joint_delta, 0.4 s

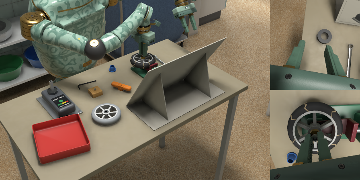R joints 92 -12 -73 81 127 -137 -128, 433 127 917, 0 0 -100, 100 -1 0, 12. L joints 88 86 -65 119 -118 73 -3, 532 384 977, 59 -18 -79, -30 -95 -1, 40. Torso joints 220. Camera 1387 -1023 1799, -53 60 -60, 76 65 -1

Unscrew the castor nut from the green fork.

R473489529498506444294488 L499500500500500499500500
